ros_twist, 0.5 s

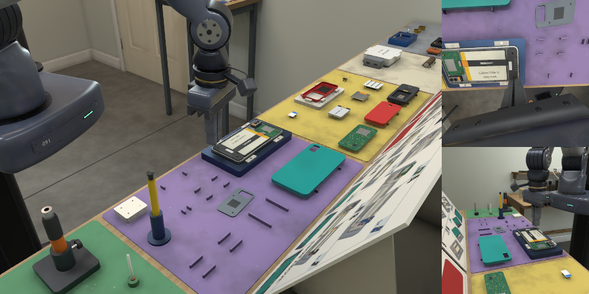R 447 132 47, -1 0 -100, -7 -100 0, 2. Base. Camera 713 -456 449, -33 77 -55, 92 38 -1

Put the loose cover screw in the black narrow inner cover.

twist: {linear: {x: 0.011, y: -0.001, z: -0.011}, angular: {x: 0.00, y: 0.00, z: 0.00}}
gripper: {position: 0.005}
cmd_vel: {linear: {x: 0.000, y: 0.000}, angular: {z: 0.000}}
